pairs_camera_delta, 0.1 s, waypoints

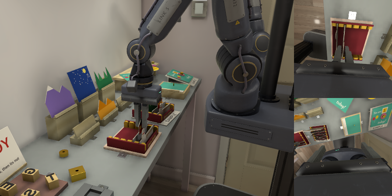R 109 -327 1027, 0 94 35, 49 -30 82, 110. L -17 76 757, -1 94 35, -94 -13 33, 10. Camera 1203, 1 -94 -35

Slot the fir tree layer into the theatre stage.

R: position x=+0 y=+0 z=+0 rotation rx=+0.0 ry=+0.0 rz=+0.1 | L: position x=+0 y=-50 z=-8 rotation rx=+0.7 ry=+0.0 rz=-0.1 grip=+1
